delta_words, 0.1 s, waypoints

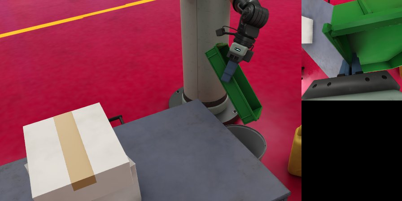R 203 595 926, -42 88 -22, 38 39 84, 9. Camera 1307, -6 58 81, 100 10 0

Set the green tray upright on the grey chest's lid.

R left 46 up 14 near 22 tipnear 2 cw 4 tipright 11 close 9
